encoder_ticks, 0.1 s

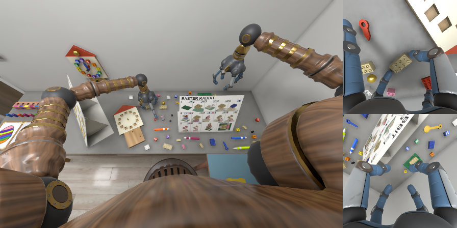R joints 77 85 -89 114 86 -93 49, 582 -450 302, -1 0 -100, 98 -21 -1, 76, tips 0 -48 179, 47 0 179, 0 48 179, -48 0 179. L joints 28 73 -109 84 77 -71 -10, 679 77 26, -5 -2 -100, -33 94 0, 76, tips 0 48 179, 142 0 161, 0 -48 179, -144 0 160. Torso joints 387. Base. Camera 103 -14 854, 48 -9 -87, -18 -98 0
2920,3017,1040,3344,3029,988,2606,76,0,-48,179,47,0,179,0,48,179,-48,0,179,2367,2875,813,3007,2920,1240,1936,76,0,48,179,142,0,161,0,-48,179,-144,0,160,387,0,0,2048

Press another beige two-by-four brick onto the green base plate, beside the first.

2920,3017,1040,3344,3029,988,2606,76,0,-48,179,47,0,179,0,48,179,-48,0,179,2367,2872,812,3005,2916,1242,1936,76,0,47,179,147,0,157,0,-48,179,-146,0,157,387,0,0,2048
